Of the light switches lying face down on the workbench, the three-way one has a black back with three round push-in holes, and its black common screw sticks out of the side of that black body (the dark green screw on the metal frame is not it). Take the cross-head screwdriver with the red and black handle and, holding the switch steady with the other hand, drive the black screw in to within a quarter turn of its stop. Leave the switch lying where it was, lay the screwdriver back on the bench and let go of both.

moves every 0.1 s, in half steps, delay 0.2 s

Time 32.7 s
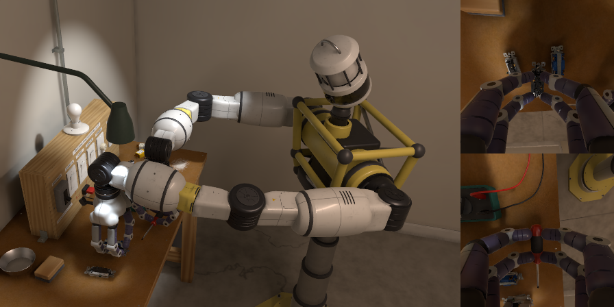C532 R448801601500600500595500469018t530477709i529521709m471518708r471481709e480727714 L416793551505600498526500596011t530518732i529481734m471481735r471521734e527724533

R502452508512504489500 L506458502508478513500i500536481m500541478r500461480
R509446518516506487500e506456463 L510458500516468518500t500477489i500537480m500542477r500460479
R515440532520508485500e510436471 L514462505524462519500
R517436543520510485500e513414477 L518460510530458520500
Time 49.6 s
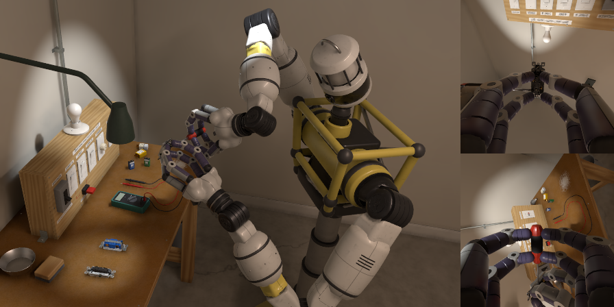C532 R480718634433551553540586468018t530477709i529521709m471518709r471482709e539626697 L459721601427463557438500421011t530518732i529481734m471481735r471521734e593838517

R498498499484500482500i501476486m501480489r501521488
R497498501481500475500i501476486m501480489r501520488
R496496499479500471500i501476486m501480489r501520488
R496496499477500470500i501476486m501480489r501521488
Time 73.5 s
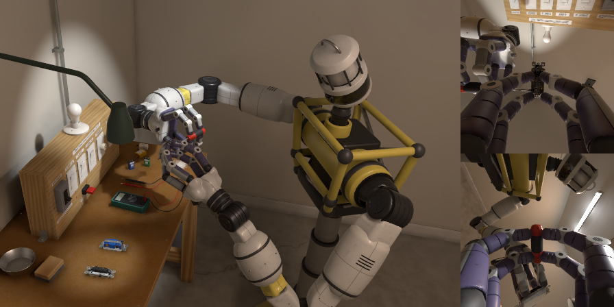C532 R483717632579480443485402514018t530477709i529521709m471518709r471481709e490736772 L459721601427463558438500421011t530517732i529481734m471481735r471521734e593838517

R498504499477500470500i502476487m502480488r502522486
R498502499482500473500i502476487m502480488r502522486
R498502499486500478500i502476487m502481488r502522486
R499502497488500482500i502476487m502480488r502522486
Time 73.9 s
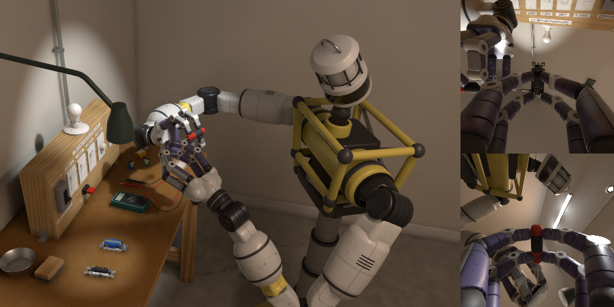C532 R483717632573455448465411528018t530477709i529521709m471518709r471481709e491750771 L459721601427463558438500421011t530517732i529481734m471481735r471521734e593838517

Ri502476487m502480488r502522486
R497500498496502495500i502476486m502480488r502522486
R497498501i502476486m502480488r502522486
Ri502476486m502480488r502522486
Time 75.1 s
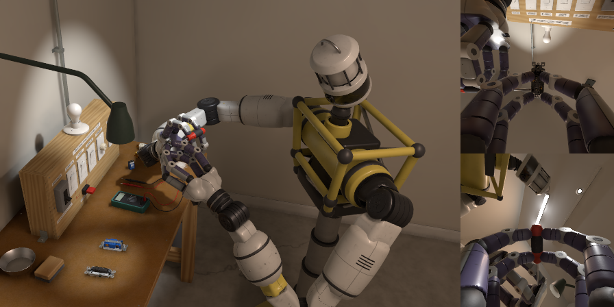C532 R482716632561433457447426542018t530478708i529521709m471518709r471481709e493764769 L459721601427463558438500421011t530517732i529481734m471481735r471521734e592838517

R501500498485500480500i502476486m502480487r502522486
R499500497490500486500i502476486m502480488r502522487
R498500499i502476486m502480488r502522487
R498500499i502476486m502480488r502522487
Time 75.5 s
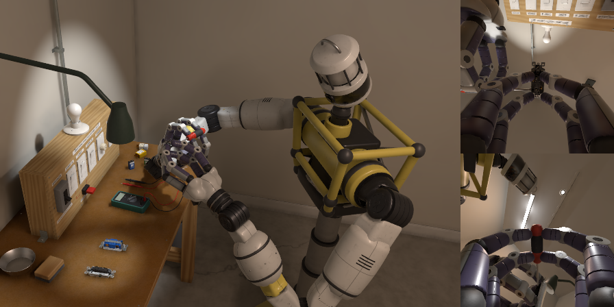C532 R482716632551422465438438548018t530478708i529521709m471518709r471481709e494771766 L459721601427464558438500421011t530518732i529481734m471481735r471521734e593838517

R498500499498500499500i502476486m502480487r502522486
Ri502476486m502480488r502522487
R502500504i502476486m502480488r502522487
R508498513i502476486m502480488r502522487
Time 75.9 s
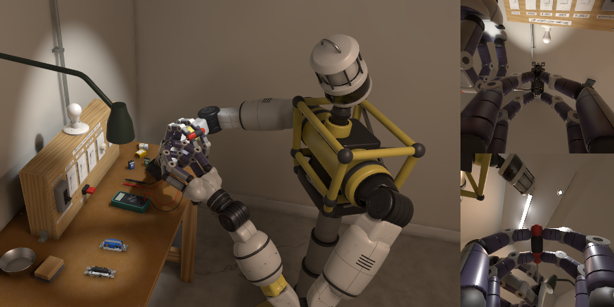C532 R482716632551421465438439549018t530478708i529521709m471518709r471481709e494772766 L459721601427463558438500421011t530517732i529481734m471481735r471521734e593838517

R517498524i502476486m502480487r502522486
R527500535i502476486m502480487r502522486
R533500544i502476486m502480487r502522486
R537500549i502476486m502480487r502522486
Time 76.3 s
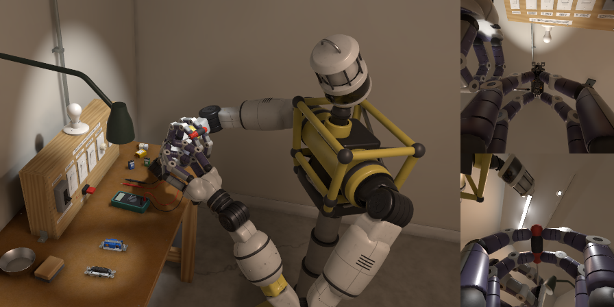C532 R486716637550421465437439549018t530477709i529521709m471518709r471481709e497772771 L460721602427463558438500422011t530517732i529481734m471481735r471521734e593838517

R537502552i502476486m502480487r502522486e523490555
R539502553i502476486m502480488r502522487e523486555
R533502547503500509500i502476486m502480488r502522487
R520504535511502520500i502476486m502480488r502522487
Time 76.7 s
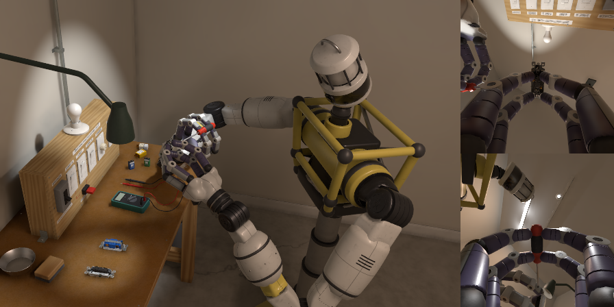C532 R494716648549420465437440549018t530477709i529521709m471518709r471481709e503771784 L460721602427463558438500422011t530517732i529481734m471481735r471521734e593838517

R504512522519504532500i502476486m502480487r502522486 L495506494494496501500
R490526508525506541500i502476486m502480487r502522486 L485520483481494499500e494480452
R476534493528506548500i502476486m502480488r502522487 L474534470464492500500e485454405
R465540481528506548500i502476486m502480488r502522487 L464546456447490500500e477426370
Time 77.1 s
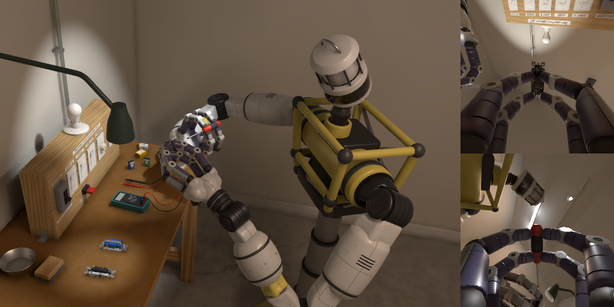C532 R497721653561437453452423542018t530477709i529521709m471518709r471481709e505762793 L458723600426467558440494420011t530517732i529481734m471481735r471521734e592837513

R459546475528506548500i502476486m502480488r502522487 L458554447432492500500e471406362
R458548469528506548500i502476486m502480487r502522486 L455556445425496500500e465382357
R458546466526504547500i502476486m502480487r502522486 L453554444423500499500
R457546463527504545500i502476486m502480488r502522487 L455550442422504497500
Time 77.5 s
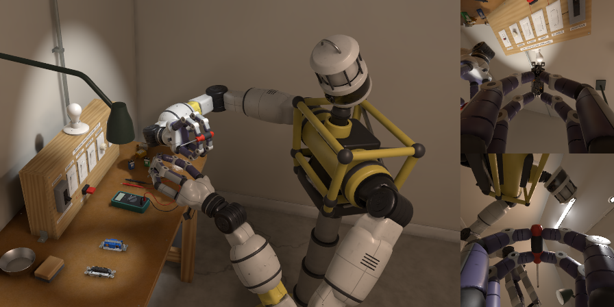C532 R489732648575471441484405526018t530477709i529521709m471518709r471481709e500750789 L450735591422493562446458427011t530517732i529481734m471481735r471521734e587819487

R458548462527504542500i502476486m502480488r502522487 L458548447423508499500
R459548460524502543500i502476486m502480488r502522487 L461546451425514497500
R457550456526502544500i502476486m502480488r502522487e474434453 L459546450426518495500
R455554450529502546500i502476486m502480488r502522487 L456546448424524494500
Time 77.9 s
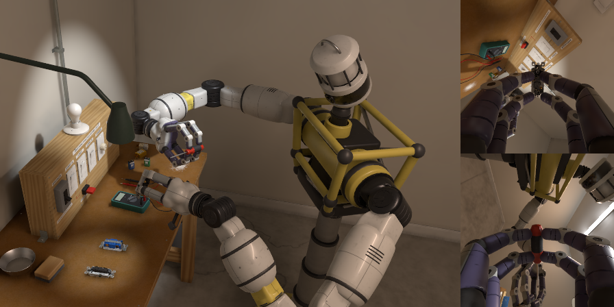C532 R480745640578507438515402508018t530477709i529521709m471518709r471481709e493739779 L440748580425527560445425464011t530517732i529481734m471481735r471521734e579791466

R457556446529502549500i502476486m502480488r502522487 L456548451422530493500
R458560445528502551500i502476486m502480488r502522487 L455546452424536491500
R455562442528502551500t500514493i502476486m502480488r502522487 L456548455427540489500
R456562441531500550500i502476486m502480488r502522487 L456548458430544489500
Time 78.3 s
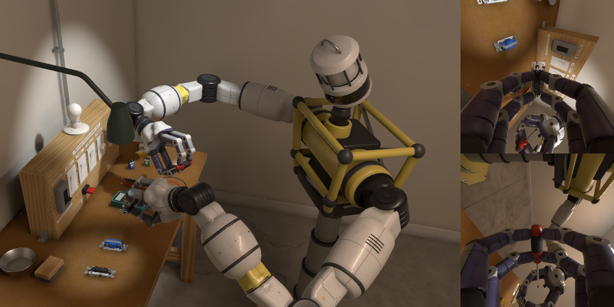C532 R469759629570544443547412490018t530477709i529521709m471518709r471481709e487726766 L431761569439560551442422523011t530517732i529481734m471481735r471521734e566765464

R459562440531500550500i502476486m502480487r502522486 L457550461432548485500
R462564438531498550500i502476486m502480488r502522486 L457550463436550483500
R465564442529498549500i502476486m502480488r502522486 L458550469442552482500
R467562441529498549500i502476486m502480488r502522486 L462552471448552481500
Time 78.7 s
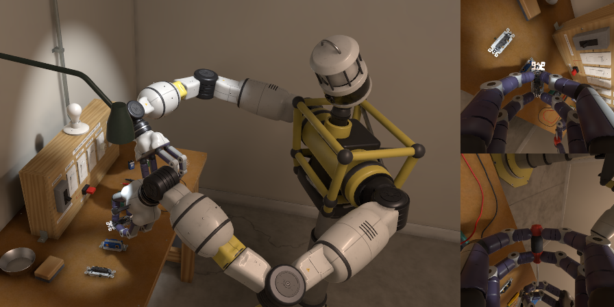C532 R459775617551575459573437475018t530478709i529521709m471518709r471481709e484714748 L422773559463586535456451575011t530517732i529481734m471481735r471521734e550745478

R470560448527496545500i502476486m502480488r502522486 L465552476452550482500
R477556453525496541500i502476486m502480488r502522486e505444421 L470546484459546482500
R483552462523496537500i502476486m502480488r502522486e508448428 L475542490465538484500
R485548468522496535500i502476486m502480488r502522486e509462434 L480538494471534485500
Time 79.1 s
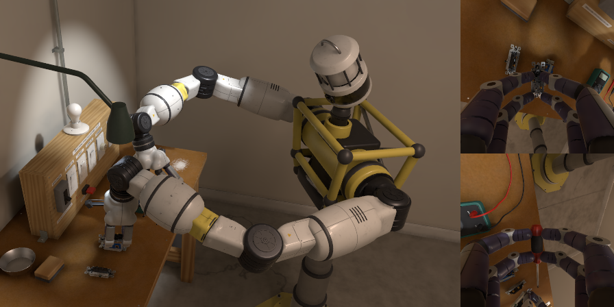C532 R450789606527594478589467469018t530478709i529521709m471518709r471481709e483703729 L416785552489598516489483598011t530517732i529481734m471481735r471521734e535730504

R492548473521496534500i502476486m502480488r502522486 L484536499476528489500
R496552478522496532500i502476486m502480488r502522486 L483540503481520492500
R501552484517496524500i502476486m502480488r502522486 L486542503485512497500
R504550491508498513500i502476486m502480488r502522486 L489544502
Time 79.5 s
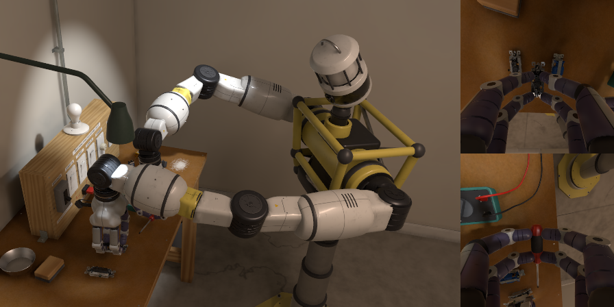C532 R446800602506600496595493468018t530478709i529521709m471518709r471481709e485697713 L414793551503600505511495599011t530517732i529481734m471481735r471521734e527724531

R503544499i502476486m502480488r502522486 L489544502
R503540502i502476486m502480488r502522486 L489542505
R502532501i502476486m502480488r502522486 L492530504
R503524499i502476486m502480488r502522486 L494522501
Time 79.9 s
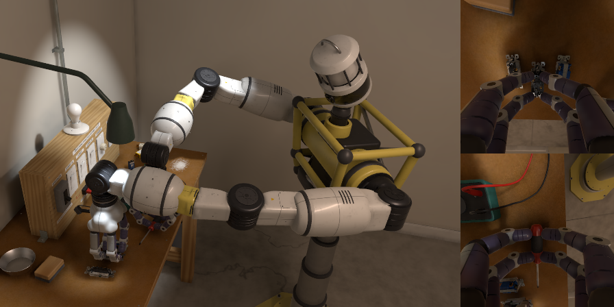C532 R446810601500600500595500469018t530478709i529521709m471518709r471481709e485699709 L412802551503600501513499599011t530517732i529481734m471481735r471521734e526727536

R504514498i502476486m502480488r502522486 L496514499
Ri502476486m502480488r502522486
Ri502476486m502480488r502522486
Ri502476486m502480488r502522486
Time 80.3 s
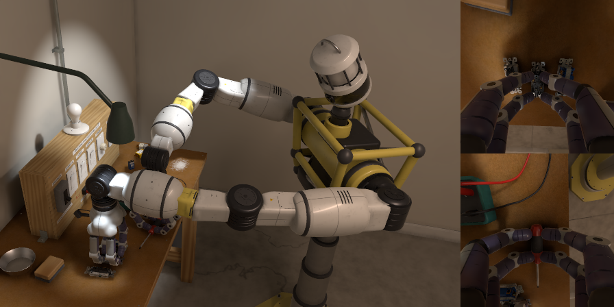C532 R446813601500600500595500469018t530477709i529521709m471518709r471481709e484701709 L411805551502600500513500599011t530517732i529481734m471481735r471521734e526729537

Rt500513493i502477487m502481488r502521487 L500502500t499477489i500539480m500543477r500459479
Rt500506497i501488495m501490495r501511495 Lt499481491i500534483m500538480r500464482
Rt500499500i500499500m500499500r500501500 Lt499493497i500517492m500519490r500481491
Rt500498500i500502500m500502500r500498500 Lt499505502i500499499m500499498r500500499
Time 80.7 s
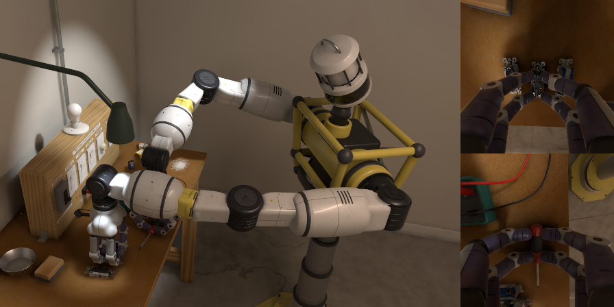C532 R446813601500600500595500469018t530477709i529521709m471518709r471481709e484701709 L411805551502600500513500599011t530517732i529481734m471481735r471521734e526729536

R500504500t500496500i500505500m500504500r500496500 Lt499509502i500493500m500493499r500505500
Rt500489501i500513501m500515500r500486500 L498500499t499510503i500492501m500492500r500506501
Rt500486502i500515501m500518501r500483501 Lt500508502i500492502r500507501
Rt500493501i500509501m500513501r500488501 Lt500502501i500497501m500498501r500503501
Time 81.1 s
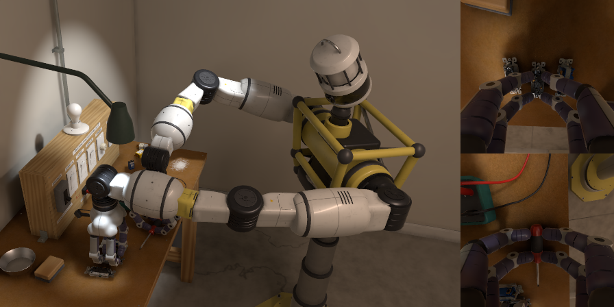C532 R446813601500600500595500469028t530472709i529526709m471523709r471476709e484701709 L411805551502600500513500599023t529525734i529476734m471476734r471524734e526729537

Rm500505501r500496501 Lt500499500
Rt500502500i500499500 Lm500501500r500499500
Rm500499500
Rm500499500
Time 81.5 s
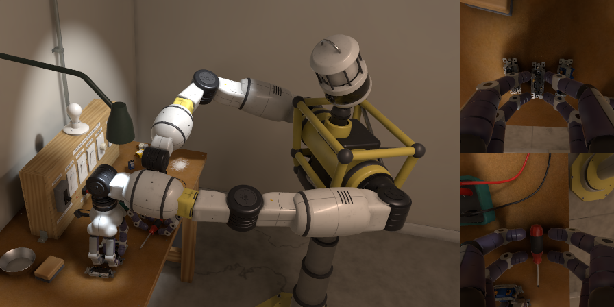C532 R446813601500600500595500469045t530465710i529535710m471535710r471465711e484701709 L411805551502600500513500599028t529527735i529473735m471473735r471527735e526729537

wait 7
R500498500
hold
hold
hold
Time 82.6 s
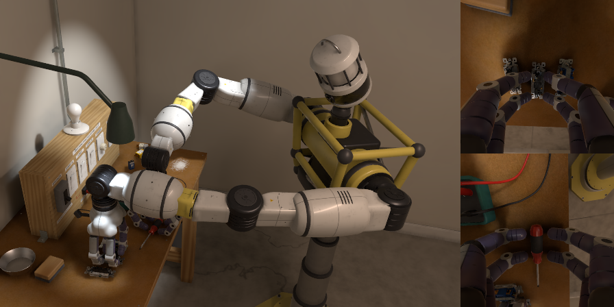C532 R446813601500600499595500469044t530465710i529535710m471535710r471465711e484701709 L411805551502600500513500599028t529527735i529473735m471474735r471527735e526729537

R500494500 L502492501
R500484500 L503482499
R500472500 L504470498
R502466501 L506462499
R500462500 L504458501
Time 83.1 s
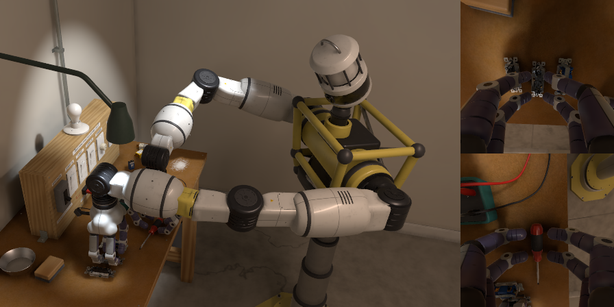C532 R446810601500600499595500469044t530465710i529535710m471535710r471465711e484700710 L411801551502600500513500599028t529527735i529473735m471474735r471527735e526728535

R502460501500500500500 L506456499499500502500
R503458507495500507500 L508460498500500507500
R507456512492500512500 L513466495500500510500
R510456514489500512500e511456551 L516470494502500511500
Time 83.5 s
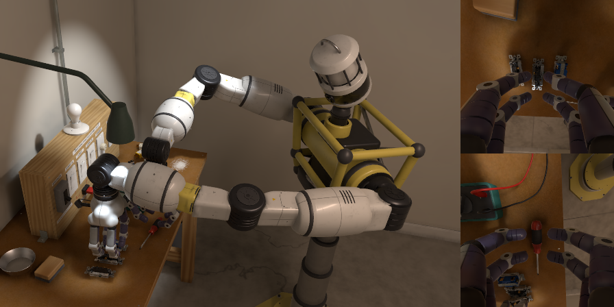C532 R446801601497600498595502469044t530465710i529534710m471535710r471465711e486694713 L412792551499600499513501599028t529527735i529473735m471474735r471527735e528724527

R511458520487500515500e514452561 L517468492504502515500e527516404
R515460527486500517500e515458578 L523466487504502519500
R521460534485500519500 L530462484504500522500
R521458536484500520500 L533460487503500524500
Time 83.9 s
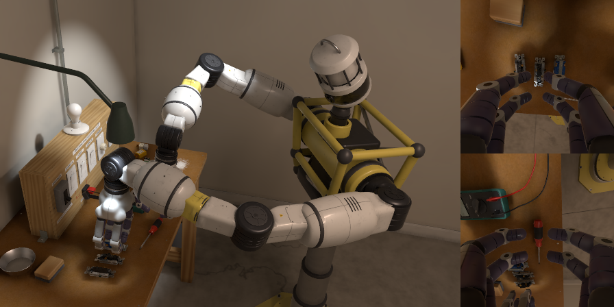C532 R448792605484598489594512468044t530465710i529534710m471534710r471465711e489684727 L416785549485599498513504599028t529527735i529473735m471474735r471527735e534727505

R525456541482500519500 L540458481504502527500
R527454545481500521500 L546454478504502529500
R526458544485498519500 L546452478505502528500
R523464537488498514500 L538456483505502521500
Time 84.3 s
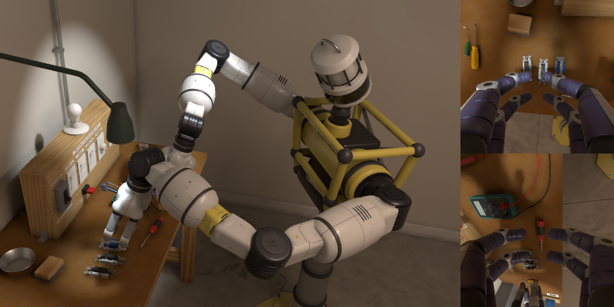C532 R453781613466591475591524465044t530465710i529534710m471534710r471465711e495676748 L423774545462593497512508599028t529527735i529473735m471474735r471527735e546730481

R513476523493500507500 L523472487502500511500
R502490511 L510492492502500501500
R499500502
hold
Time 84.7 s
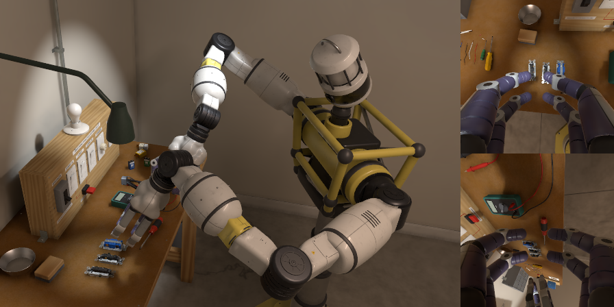C532 R456775618459586469589530464044t530465710i529534710m471534710r471465711e499674759 L429767543451587498511508599028t529527735i529473735m471474735r471527735e554730470

L498500499501500498500
hold
hold
hold
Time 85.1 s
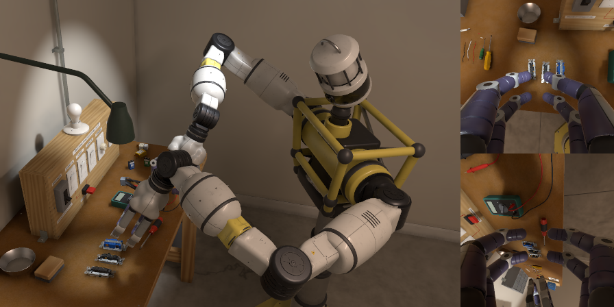C532 R456775618460586470589529464044t530465710i529534710m471534710r471465711e499674758 L429767542452588499511507599028t529527735i529473735m471474735r471527735e554730470

R500500500
hold
hold
hold
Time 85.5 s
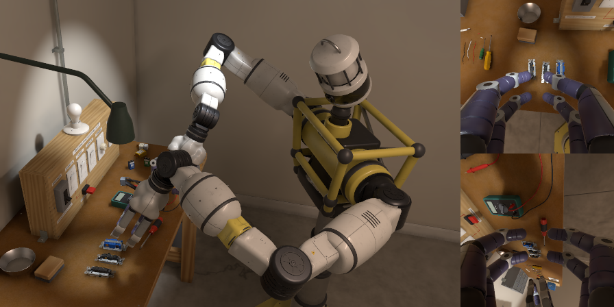C532 R456775618460586470589529464044t530465710i529534710m471534710r471465711e499674758 L429767542452588499511507599028t529527735i529473735m471474735r471527735e554730470

hold
hold
hold
hold
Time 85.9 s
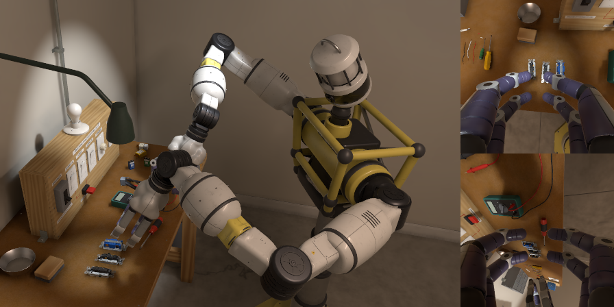C532 R456775618460586470589529464044t530465710i529534710m471534710r471465711e499674758 L429767542452588499511507599028t529527735i529473735m471474735r471527735e554730470

hold
hold
hold
hold
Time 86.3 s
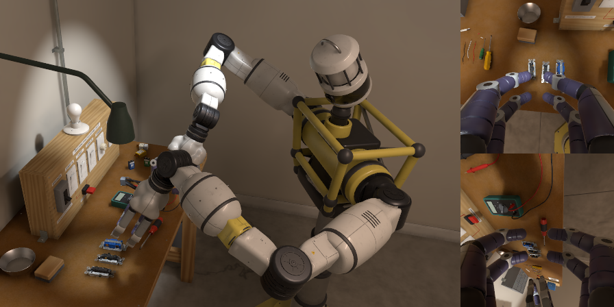C532 R456775618460586470589529464044t530465710i529534710m471534710r471465711e499674758 L429767542452588499511507599028t529527735i529473735m471474735r471527735e554730470

done
